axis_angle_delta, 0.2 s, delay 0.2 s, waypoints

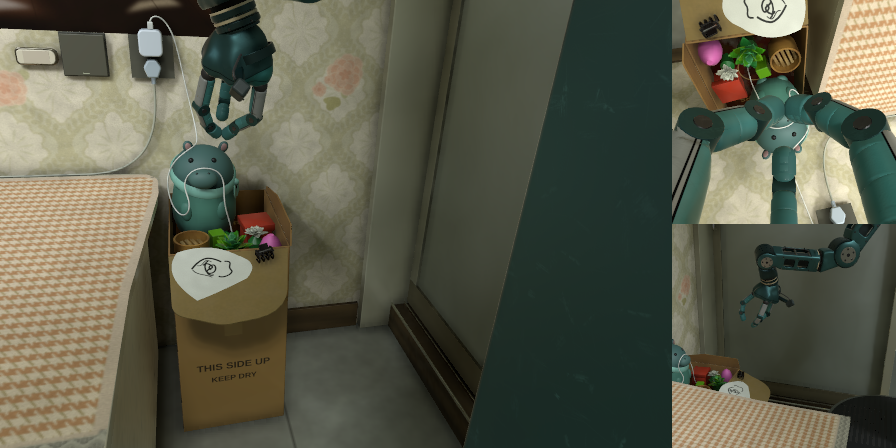R 523 190 719, 35 17 -92, 50 80 33, 21, tips 0 -9 152, 8 5 153, -33 19 152. Camera -235 251 925, 86 -28 -43, -28 -96 7

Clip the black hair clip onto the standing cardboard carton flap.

position: 5.1 -5.3 4.0; rotation: -0.64 0.07 0.77 17.3; gripper: 2.0; thumb: 0.0 0.0 0.0; index: 0.0 0.0 0.0; middle: -0.1 0.1 0.0
